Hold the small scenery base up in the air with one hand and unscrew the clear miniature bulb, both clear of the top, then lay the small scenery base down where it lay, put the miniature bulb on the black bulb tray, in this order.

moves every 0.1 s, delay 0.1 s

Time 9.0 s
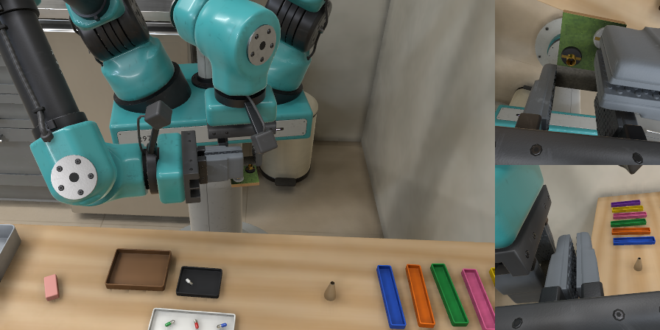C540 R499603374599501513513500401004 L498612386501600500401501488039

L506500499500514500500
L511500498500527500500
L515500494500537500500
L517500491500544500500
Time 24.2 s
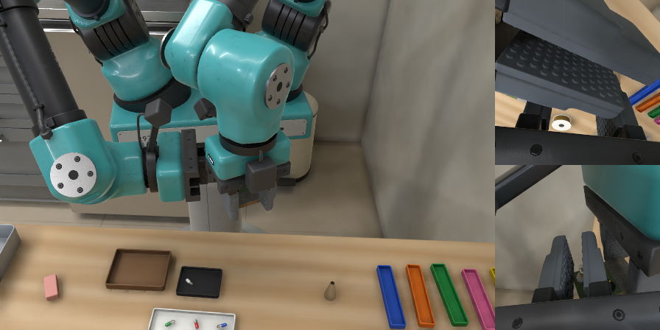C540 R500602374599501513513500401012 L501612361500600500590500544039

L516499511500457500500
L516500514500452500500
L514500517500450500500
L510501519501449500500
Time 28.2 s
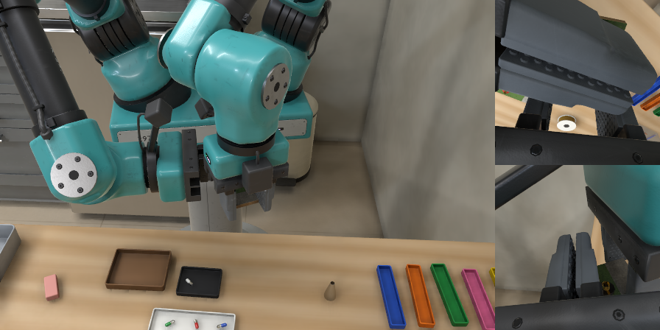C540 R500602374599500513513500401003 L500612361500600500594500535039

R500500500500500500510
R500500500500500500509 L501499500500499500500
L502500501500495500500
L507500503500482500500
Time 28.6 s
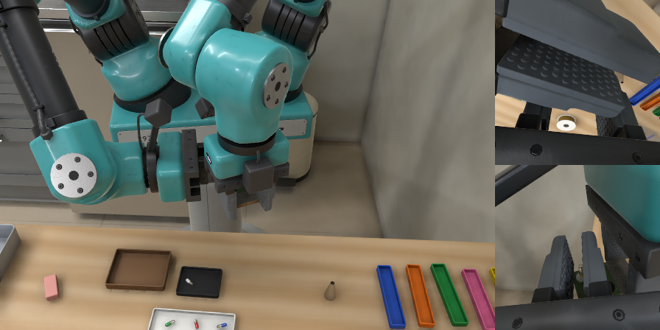C540 R500602374599500513513499401012 L500612361500600500593500537039

L513500505500469500500
L516500509500458500500
L517501513500452500500
L515500517500450500500
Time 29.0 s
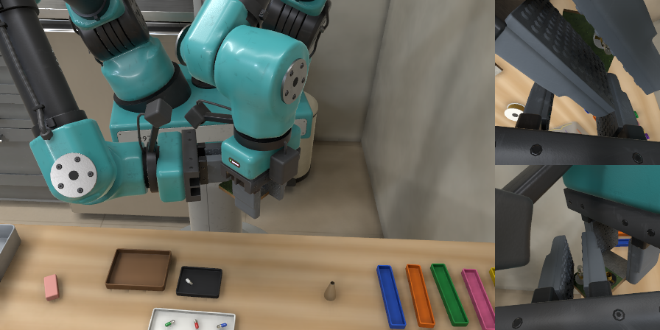C540 R500602374599500513513500401012 L506612364500600500562500578039

L511500519500449500500
L507499521500450500500
L503500521501451500500
L499500521500452500500
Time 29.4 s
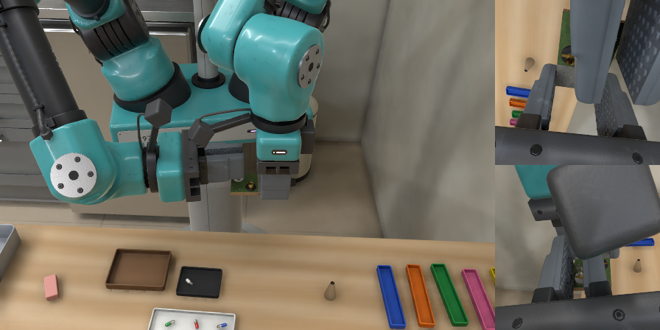C540 R500602374599500513513500401012 L510612373500600499491501600039

L495500520500453500500
L492499518500454500500
L489500516501453500500
L486500515501453501500
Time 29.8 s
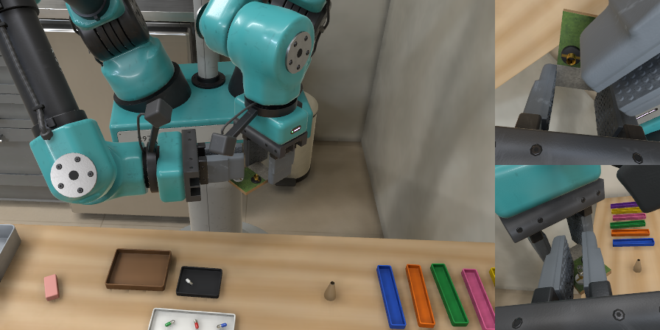C540 R500602374599500513513500401012 L508612380500600499434501576039

L484500512500454501500
L482500510500454500500
L484500506500461500500
R500500500500500500488 L489500502500474500500
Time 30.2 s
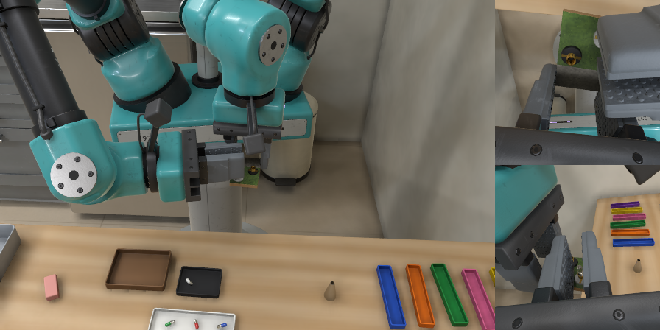C540 R500602374599500513513500401012 L500612386500600500400500507039

L494500501500486500500
L498500500500494500500
hold
L500500500500501500500
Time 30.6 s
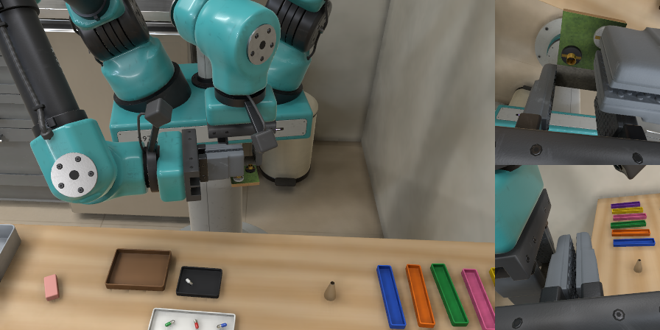C540 R500602374599500513513500401004 L498612386500600500401500488039

L504500500500510500500
L510500499500523500500
R500500499 L515500496500535500500
L518500492500544500500
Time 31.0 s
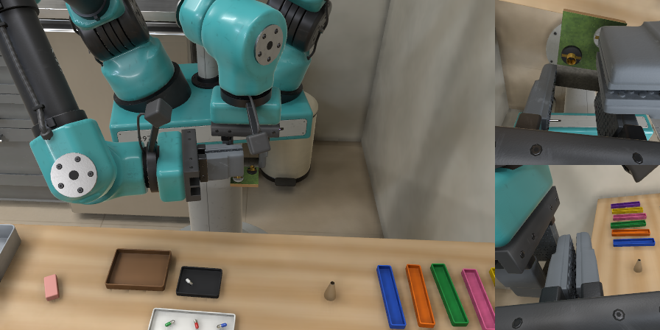C540 R500602374599500513513500401004 L501612386500600500401500511039

L517500489500546500500
L515500486500547500500
L513500484499547499500
L510500482499546499500
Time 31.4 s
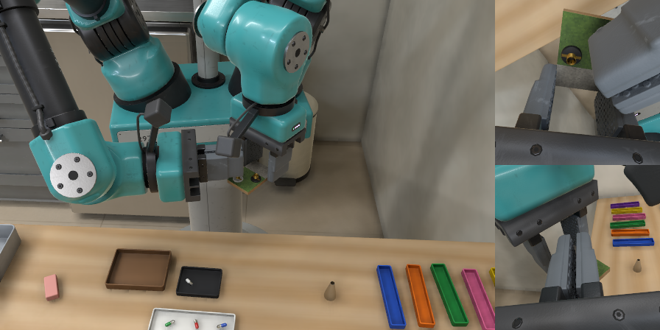C540 R500602374599500513513500401004 L508612380499600500432499573039

L506500481500546500500
L502500480500547500500
L499500479499549500500
L494500480499550500500
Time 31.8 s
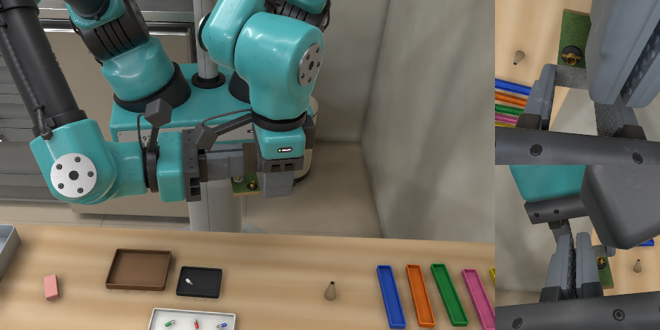C540 R500602374599500513513500401004 L510612372500600500496500600039

L490500481500551500500
L487500483500551500500
L484500485500551500500
L483499489500547500500
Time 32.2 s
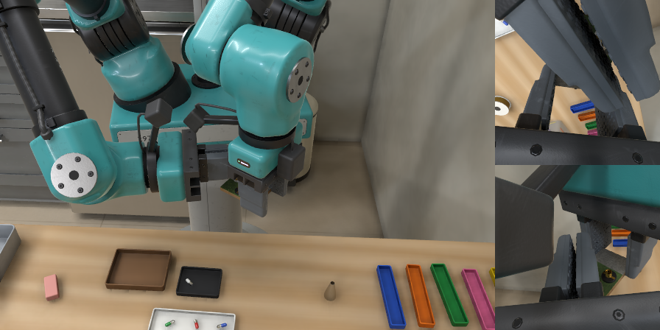C540 R500602374599500513513500401004 L505612364500600500567500575039

L486499494499536501500
R500500500500500500510 L491500497500522501500
R499500500500500500509
R499500500 L502500501500494500500
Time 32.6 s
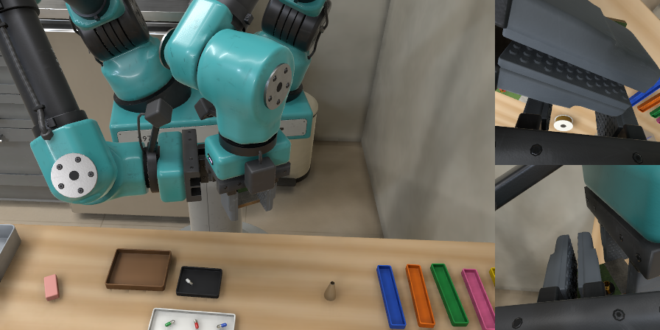C540 R500602373599500513513500401011 L500612361500600501593500537039

L510499504499477500500
L515499507500464500500
L517500511500455500500
L516501515500450500500
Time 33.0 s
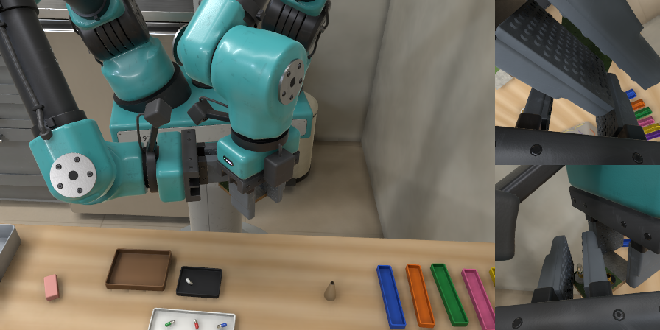C540 R500602374599500513513500401013 L504612363499600500571500570039

L513500518500450500500
L509500520501450500500
L505500521501450500500
L501500521500451500500
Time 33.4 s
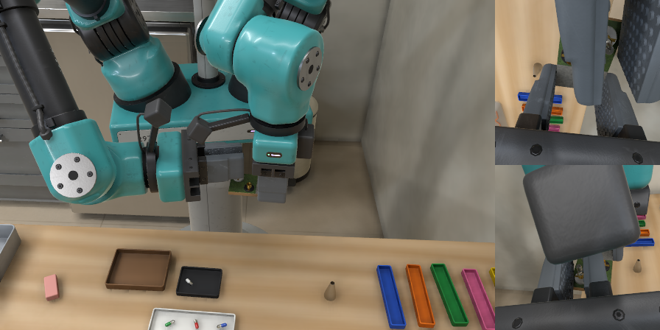C540 R500602374599500513513500401013 L509612370500600500512500599039

L497500520500453500500
L495500520501454500500
L491500518501453500500
L488500516500453500500
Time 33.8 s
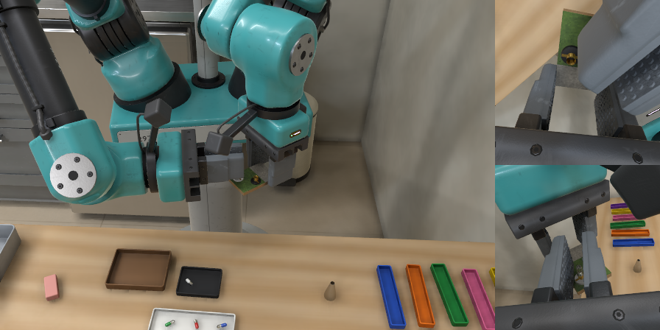C540 R500602374599500513513500401013 L508612380500600500436500576039

L485500514500453500500
L483499511500453500500
L482499508500456500500
L486500504500467501500
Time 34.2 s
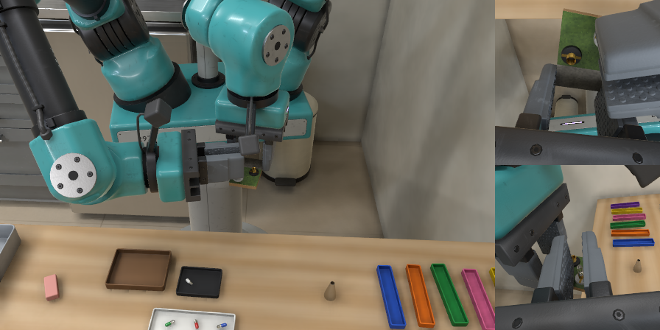C540 R500602374599500513513500401013 L501612386501600500401501516039

R500500500500500500487 L491500502500478501500
L496500500500489500500
hold
hold
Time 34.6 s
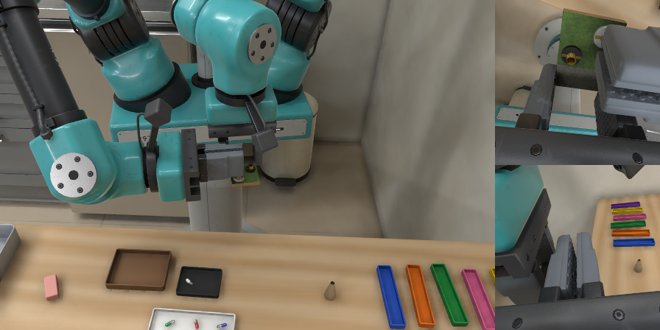C540 R500602374599500513513500401004 L498612386500600500401500488039

L501500500500504500500
L507500499500516500500
L512500498500529500500
L516500495500538500500
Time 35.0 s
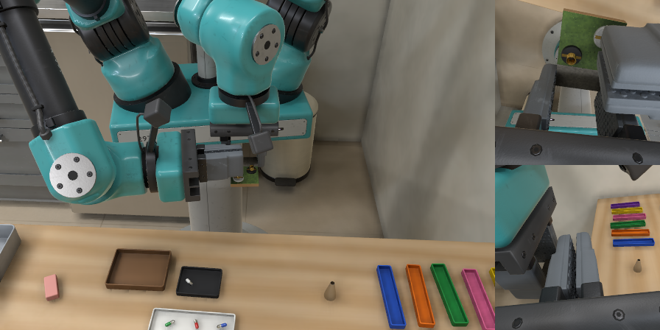C540 R500602374599500513513500401004 L500612386500600500400500504039

L517500491500544500500
L516500488500547500500
L514500485500547499500
L511500483499547499500
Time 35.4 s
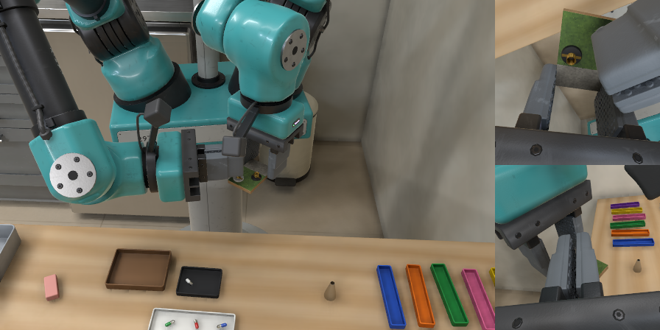C540 R499602374599500513513500401004 L507612382499600500424499565039

L508500481499547500500
L504500480500547500500
L500500479500548500500
L497500480499548500500
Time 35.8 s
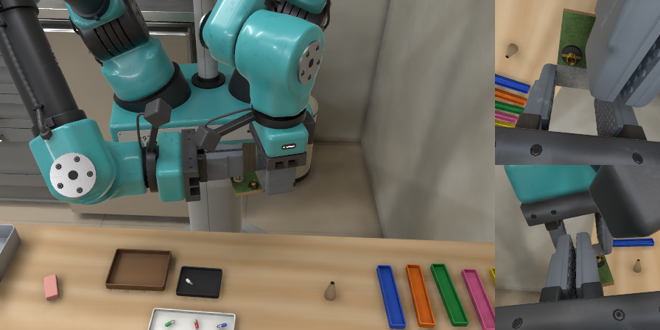C540 R500602374599500513513499401004 L510612373500600501485499599039

L492500480499550500500
R500499500 L489500481500552500500
L484500484500552500500
L482500487499551500500
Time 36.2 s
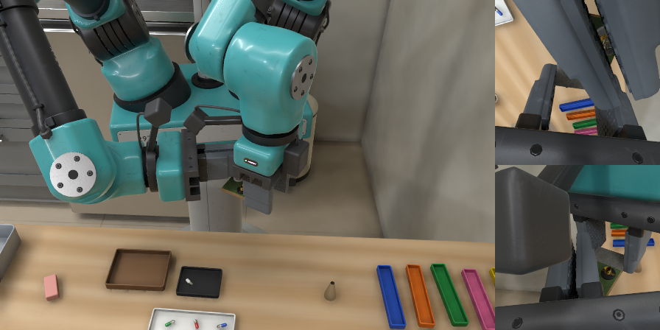C540 R500602374599500513513500401004 L506612364500600501558500581039

R500499499 L484501491499542500500
R500499499500500500500 L488501495500530500500
R500499500 L493501498500517500500
hold
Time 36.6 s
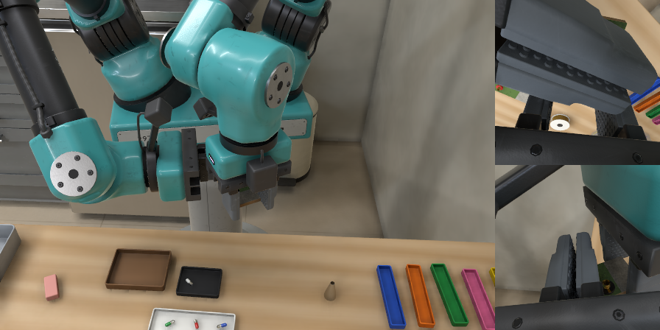C540 R500602374599500513513500401004 L500612361500600501592500538039

R500499500
L500501500500500500500
hold
L500501500499500500500
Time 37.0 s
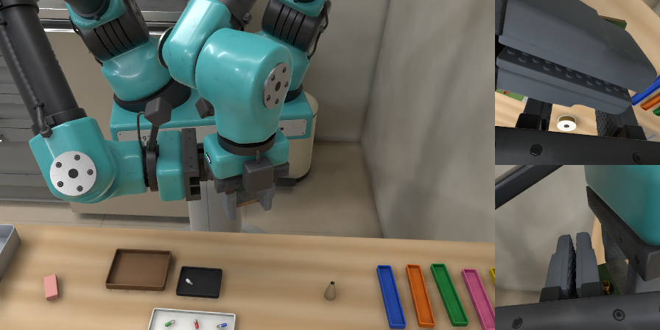C540 R500602374599500513513500401004 L500612361500600501594500535039

hold
R500499500500500500510
R500499500500500500509 L500501500500499500500
L501501501500497500500
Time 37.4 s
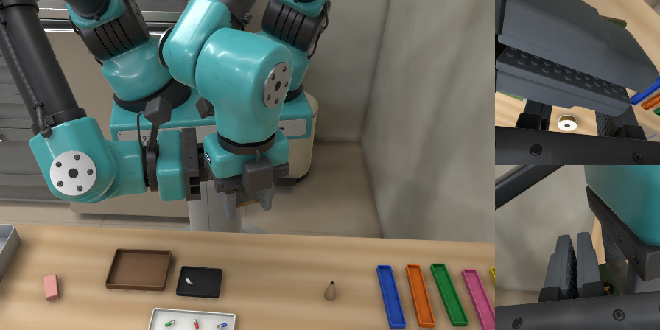C540 R500602374599500513513500401010 L500612361500600500594500535039

L506500503500485500500
L512500505500470500500
R500501500 L516500508500459500500
L517500512500453500500
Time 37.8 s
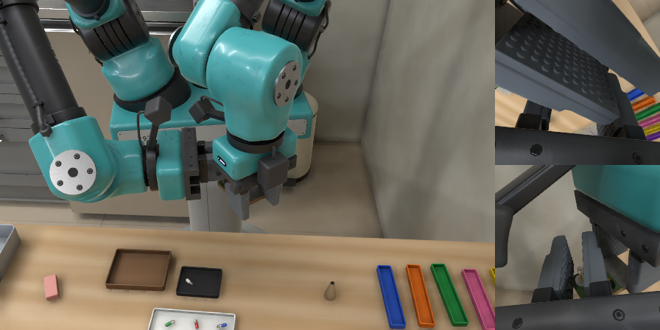C540 R500602374599500513513500401013 L503612362500600500578500563039

L516500516500450500500
L512500519500449500500
L507500520500450500500
L504499522501451500500
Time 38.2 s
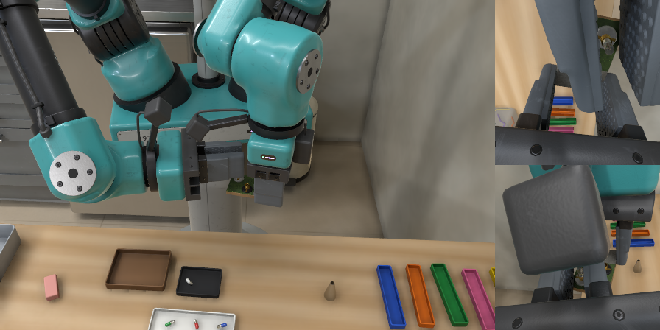C540 R500602374599500513513500401013 L509612370500600499513501599039

R500501500 L500499521501452500500
L496500520500453500500
L493500519500453500500
L490500518500453500500
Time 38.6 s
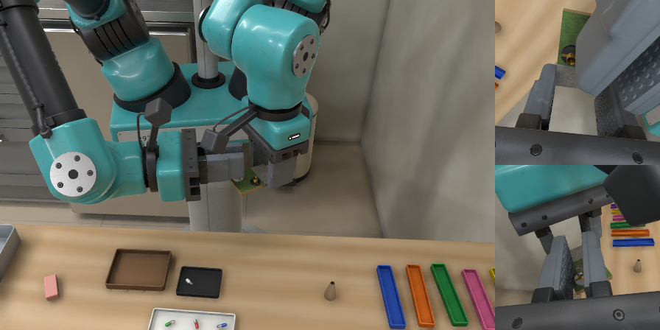C540 R500602374599500513513500401013 L509612379500600499444501583039

L487500516501453500500
L484500512501453500500
L482500509500453500500
L483500507500460500500
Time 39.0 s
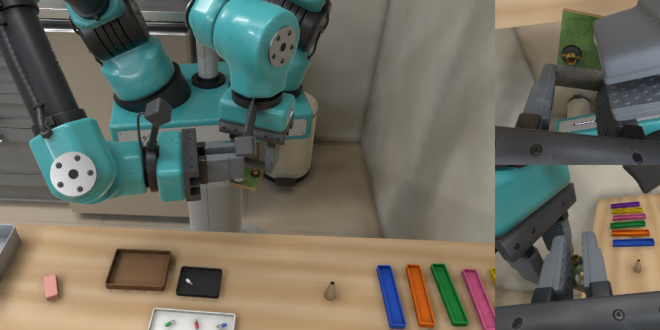C540 R500602374599500513513500401013 L503612385501600500403501526039

R500501500 L488500504500472501500
R500501500500500500487 L492500501500483501500
R500500500 L497500500500493500500
hold
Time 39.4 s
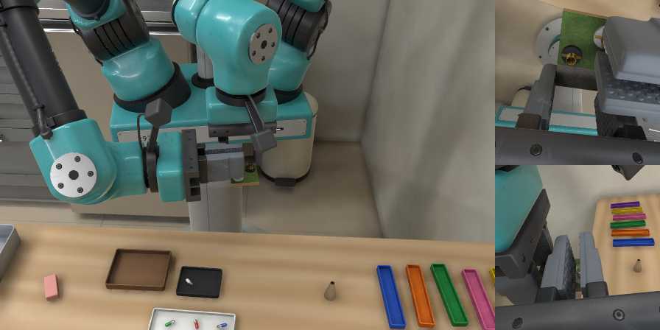C540 R500602374599500513513500401005 L498612387500600500401500488039

hold
L504500500500508500500
L509500499500521500500
L514500497500533500500
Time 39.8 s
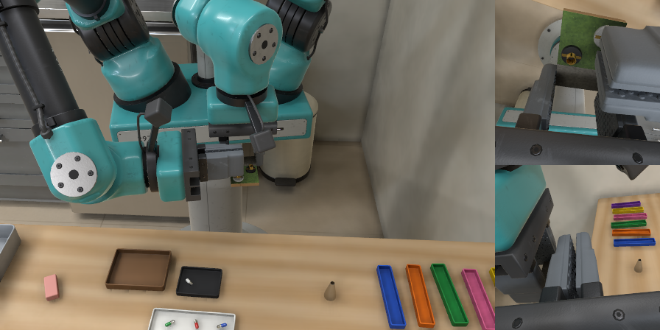C540 R500602374599500513513500401004 L499612386500600500400500497039

L517500493500542500500
L518500490500547500500
L516500487500547500500
L514500485500547499500
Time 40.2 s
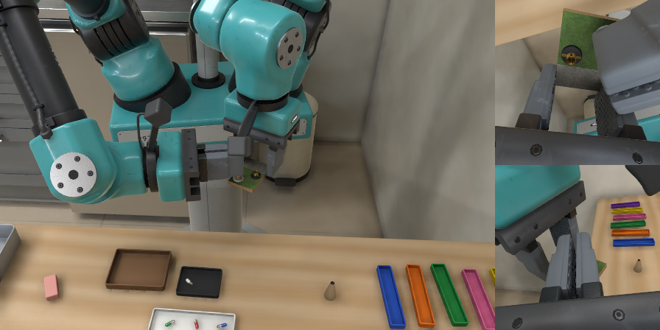C540 R500602374599500513513500401004 L506612383499600500417499556039

L510500482499548499500
L507500481499548500500
L503500480500548500500
L500500479500549500500
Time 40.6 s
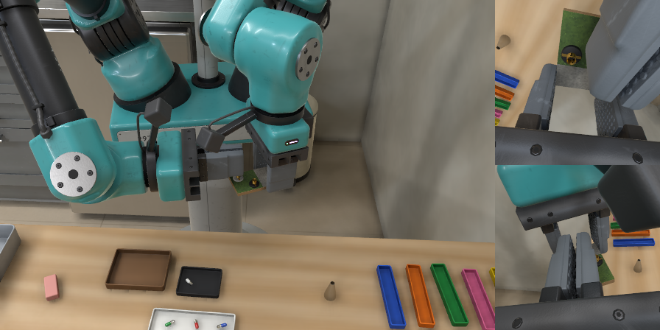C540 R500602374599500513513500401004 L510612375499600500473500596039

L495500479500551500500
L491500480499552500500
L487500482499552500500
R500499499 L484500485500552500500
